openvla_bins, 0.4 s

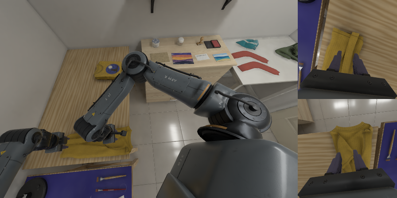R -215 230 625, 0 42 91, 17 89 -42, 37. L -509 270 605, -20 44 88, -19 -89 41, 37. Base. Head -56 65. Camera 783, 0 -43 -90

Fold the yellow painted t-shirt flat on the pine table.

113 141 142 128 131 134 101 108 132 145 126 129 137 130 128 128 128 128 128
